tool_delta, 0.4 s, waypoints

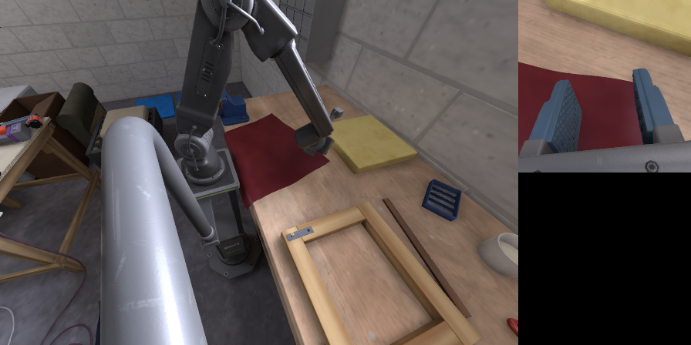R 221 427 484, 50 64 57, 75 0 -66, 46. Camera 501, 0 78 63, 100 0 0

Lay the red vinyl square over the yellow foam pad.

R459507531499500501500
